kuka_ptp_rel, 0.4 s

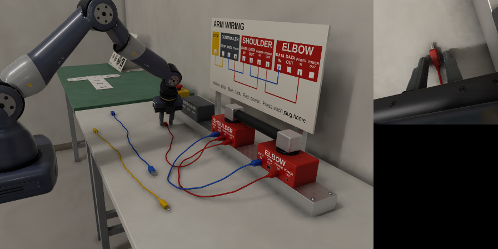R joints -12 59 66 25 51 -86, 613 198 18, 4 34 -94, 99 -12 0, 29. Torso joints 529. Base. Camera 171 -921 467, 40 84 -36, 90 -43 0

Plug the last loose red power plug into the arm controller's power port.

PTP_REL {A1 -0.01, A2 0.25, A3 0.16, A4 0.40, A5 -0.44, A6 -0.39}
